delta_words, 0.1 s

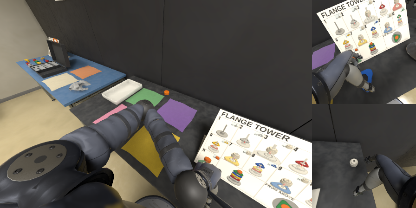R 785 463 22, -16 93 34, 91 0 42, 96, tips 16 -12 123, 24 106 124, 7 106 125, -10 41 66, -22 39 59. L 209 484 79, 27 94 -21, -63 1 -77, 71, tips 15 12 123, 15 -105 124, 6 -43 75, -10 -40 66, -22 -39 59. Base. Head 30 42. Camera 587, 0 67 74, 100 0 0

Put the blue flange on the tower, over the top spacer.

R right 21 down 16 away 40 tipaway 1 cw 8t500500500i500500500m500500499r500500500l500500500 L left 13 down 9 away 7 ccw 1 open 1t499500500i500499500m500500500r500500500l501500499 B500500500
